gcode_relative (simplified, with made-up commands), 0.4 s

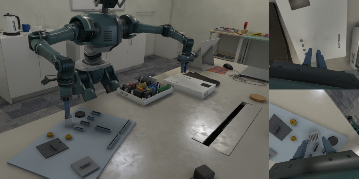R 418 -579 90, 1 0 -100, -83 56 0, 52. L 509 332 104, 1 1 -100, -44 -90 -1, 16. Base. Camera 1170 -1067 578, -57 72 -40, 77 64 7

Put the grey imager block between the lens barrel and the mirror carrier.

T1 G91 G1 X1.9 Y1.0 Z-40.9 A-0.3 B0.4 C-0.3 S51.8
